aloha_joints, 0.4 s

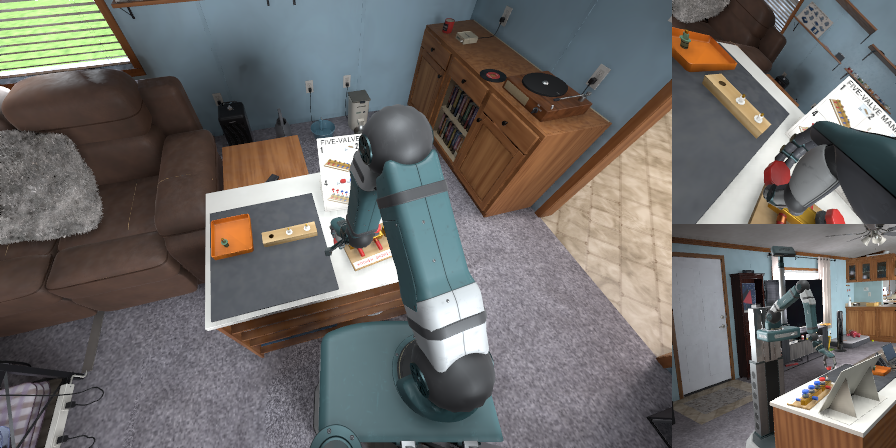R joints -19 47 128 -32 1, 485 163 935, 0 1 -100, 95 32 0, 31, tips 16 24 124, 23 69 125, 6 70 126. Torso joints 801. Base. Head 0 56. Camera 11 173 1744, 56 0 -83, 0 -100 0
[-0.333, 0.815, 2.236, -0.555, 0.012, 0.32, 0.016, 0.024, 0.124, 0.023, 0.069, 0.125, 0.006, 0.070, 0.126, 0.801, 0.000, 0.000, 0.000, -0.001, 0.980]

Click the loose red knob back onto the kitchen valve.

[-0.173, 0.839, 2.165, -0.512, 0.001, 0.17, 0.016, 0.034, 0.122, 0.023, 0.064, 0.124, 0.006, 0.064, 0.124, 0.801, 0.000, 0.000, 0.000, -0.004, 0.980]
